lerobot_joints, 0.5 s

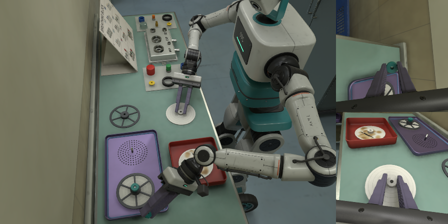R joints 46 39 -76 123 -136 43 12, 380 66 903, 26 76 -60, 94 -33 -1, 26. L joints 23 87 -35 110 -146 52 152, 536 550 980, 70 36 -62, 62 13 78, 27. Torso joints 391. Camera 497 879 1813, -5 -66 -75, -100 8 0
{"right_j1.pos": 45.9, "right_j2.pos": 38.6, "right_j3.pos": -75.9, "right_j4.pos": 123.1, "right_j5.pos": -135.6, "right_j6.pos": 42.7, "right_j7.pos": 11.9, "right_grip.pos": 20, "left_j1.pos": 23.1, "left_j2.pos": 87.0, "left_j3.pos": -35.3, "left_j4.pos": 110.2, "left_j5.pos": -146.1, "left_j6.pos": 52.3, "left_j7.pos": 151.9, "left_grip.pos": 21, "t1.pos": 391.2}

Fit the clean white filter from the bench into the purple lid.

{"right_j1.pos": 47.7, "right_j2.pos": 38.6, "right_j3.pos": -74.5, "right_j4.pos": 125.2, "right_j5.pos": -133.8, "right_j6.pos": 45.3, "right_j7.pos": 13.0, "right_grip.pos": 16, "left_j1.pos": 23.1, "left_j2.pos": 86.9, "left_j3.pos": -35.3, "left_j4.pos": 110.2, "left_j5.pos": -146.2, "left_j6.pos": 52.3, "left_j7.pos": 151.9, "left_grip.pos": 14, "t1.pos": 391.3}
